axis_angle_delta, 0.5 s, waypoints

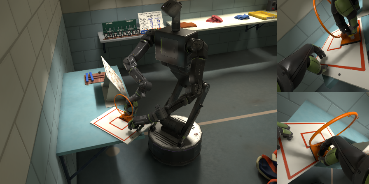R 541 22 767, 9 6 -99, 67 -74 2, 23, tips 13 28 124, 24 66 126, 6 66 125, -10 40 64, -21 39 57. L 631 138 739, 26 -32 -91, -57 71 -41, 29, tips 15 -25 124, 24 -69 125, 6 -70 125, -10 -40 66, -22 -39 59. Base. Camera 1428 1037 1724, -59 -62 -51, -70 71 -6

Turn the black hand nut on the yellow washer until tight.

right position: -0.1 -0.1 -0.1; rotation: -0.08 -0.04 1.00 63.0; gripper: 2.9; thumb: 0.2 -0.3 0.0; index: 0.0 0.3 0.0; middle: 0.0 0.3 0.0; ring: 0.0 0.0 0.2; little: 0.0 0.0 0.2
left position: -0.3 0.0 -0.9; rotation: 0.48 0.83 -0.28 0.4; gripper: 4.2; thumb: 0.0 1.3 0.1; index: 0.0 0.0 0.0; middle: 0.0 0.0 0.0; ring: 0.0 0.0 0.0; little: 0.0 0.0 0.0
base: 0.0 0.0 0.0
